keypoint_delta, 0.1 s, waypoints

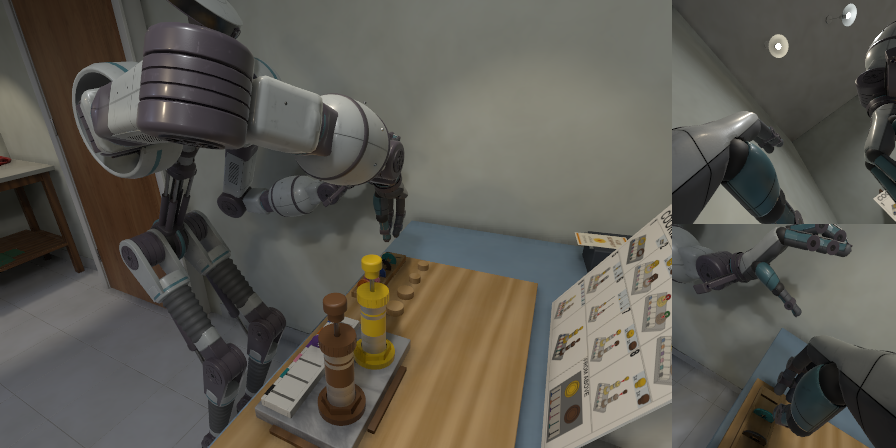R 115 422 893, -1 100 0, 48 1 88, 13, tips 21 41 153, 33 74 154, 9 74 154. L 145 295 1071, 87 2 -50, 3 100 8, 119, tips 21 14 152, 30 -130 154, 6 -130 154. Base. Camera 543, -2 40 92, 100 5 0

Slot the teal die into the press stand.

R500507499501500501501500500t500501500m500500500 L500499499498502500500502500t500500500i500500500m500500500 B500500500
